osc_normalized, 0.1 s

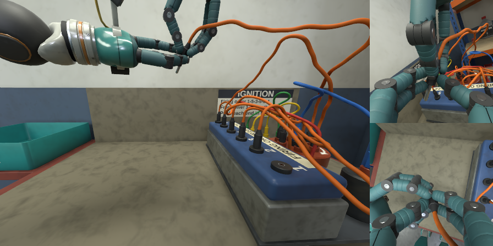R 488 -30 1165, 31 24 -92, 21 -96 -18, 4, tips 0 -11 144, 12 9 146, -12 11 146. L 495 -15 1147, 40 -92 1, -82 -36 -45, 11, tips 0 16 146, 12 -11 146, -12 -13 146. Base. Head -4 13. Camera 201 -7 1070, 97 -7 -23, -7 -100 0

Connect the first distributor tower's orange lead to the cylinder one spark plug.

[0.000, 0.000, 0.000, 0.000, 0.000, 0.000, 1.00, 0.000, 0.000, 0.000, 0.000, 0.000, 0.000, 0.000, 0.000, 0.000, 0.000, 0.000, 0.000, 0.000, 0.000, 0.000, 0.73, 0.000, 0.010, 0.000, 0.000, -0.013, 0.000, 0.000, -0.010, 0.000, 0.000, 0.000, 0.000, 0.000, 0.000]
